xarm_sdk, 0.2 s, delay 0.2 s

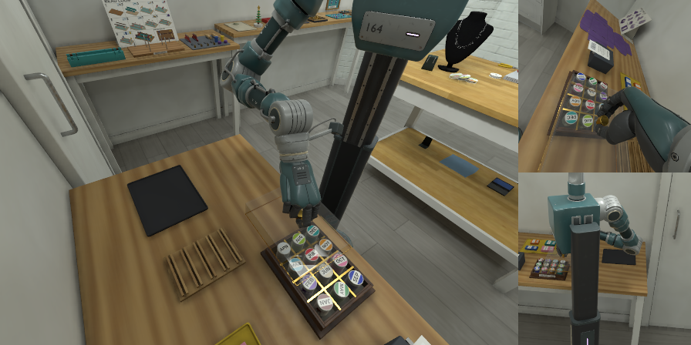R 394 2 136, -2 0 -100, 68 74 -1, 13, tips 15 30 124, 24 58 126, 6 60 125, -10 40 59, -20 38 54. Base. Camera 735 96 586, -61 -38 -69, -56 83 4
arm.set_servo_cartesian([394.2, 2.4, 136.1, -179.3, -0.6, 137.4])
arm.set_gripper_position(119)
arm.move_thumb(15.0, 30.4, 124.4)
arm.move_index(23.5, 57.8, 125.6)
arm.move_middle(6.1, 60.0, 125.2)
arm.move_ring(-9.5, 40.1, 58.6)
arm.move_little(-20.3, 37.8, 53.8)
base.move(0.0, 0.0, 0.0)

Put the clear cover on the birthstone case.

arm.set_servo_cartesian([428.3, 77.9, 135.4, -179.9, -0.3, 137.9])
arm.set_gripper_position(0)
arm.move_thumb(16.9, 48.2, 118.5)
arm.move_index(21.7, 48.8, 122.8)
arm.move_middle(5.7, 52.0, 122.2)
arm.move_ring(-9.7, 40.4, 58.7)
arm.move_little(-19.7, 37.7, 53.9)
